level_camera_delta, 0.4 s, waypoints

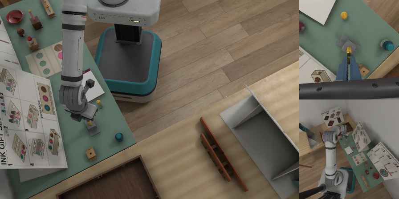R -249 1077 374, 0 100 0, 93 0 -36, 4. Base. Camera 1206, 0 92 38, 100 0 0

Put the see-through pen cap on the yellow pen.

R500500500500501501523 B500500500
